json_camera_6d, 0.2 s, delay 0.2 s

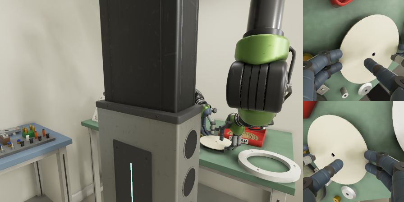R 341 190 835, -13 80 59, 30 60 -74, 35, tips 0 -26 145, 12 26 147, -12 26 147. L 301 166 950, 15 96 -22, 29 -25 -92, 35, tips 0 26 146, 12 -26 147, -12 -26 147. Base. Camera 409, -1 -98 -20
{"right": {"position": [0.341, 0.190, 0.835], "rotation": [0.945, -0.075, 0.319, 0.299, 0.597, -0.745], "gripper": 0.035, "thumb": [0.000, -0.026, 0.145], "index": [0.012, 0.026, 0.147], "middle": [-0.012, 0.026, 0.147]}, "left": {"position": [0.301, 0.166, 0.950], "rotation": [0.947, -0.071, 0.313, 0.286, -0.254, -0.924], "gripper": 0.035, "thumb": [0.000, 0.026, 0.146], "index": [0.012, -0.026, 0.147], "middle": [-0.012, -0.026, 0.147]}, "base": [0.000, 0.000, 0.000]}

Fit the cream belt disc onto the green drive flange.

{"right": {"position": [0.371, 0.143, 0.871], "rotation": [0.889, -0.099, 0.447, 0.416, 0.586, -0.695], "gripper": 0.020, "thumb": [0.000, -0.026, 0.146], "index": [0.012, 0.022, 0.146], "middle": [-0.012, 0.019, 0.146]}, "left": {"position": [0.316, 0.121, 0.976], "rotation": [0.889, -0.098, 0.446, 0.409, -0.268, -0.873], "gripper": 0.020, "thumb": [0.000, 0.027, 0.145], "index": [0.012, -0.019, 0.145], "middle": [-0.012, -0.022, 0.146]}, "base": [0.000, 0.000, 0.000]}
